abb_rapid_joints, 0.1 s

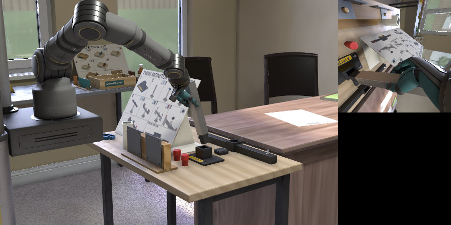R joints -92 -57 -112 114 1 25 -147, 504 -105 198, 72 -9 -69, 3 99 -10, 23, tips 10 21 104, 19 56 105, 4 58 105. Torso joints 587. Base. Camera -382 -1373 514, 52 83 -22, 85 -53 -2
MoveAbsJ [-92.2,-56.6,-111.7,114.2,1.2,25.0,-147.2], vmax, fine, tool0;
g_MoveTo 23.4;
Set_thumb [10.5,21.0,104.2];
Set_index [19.0,56.4,105.1];
Set_middle [4.4,57.6,105.3];
Set_torso [587.0];
Set_base [0.0,0.0,0.0];

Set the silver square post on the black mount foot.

MoveAbsJ [-92.1,-58.1,-112.0,114.0,1.2,24.7,-147.5], vmax, fine, tool0;
g_MoveTo 7.9;
Set_thumb [17.5,60.0,84.2];
Set_index [17.1,35.7,97.0];
Set_middle [4.4,37.6,95.3];
Set_base [0.0,-0.1,0.0];
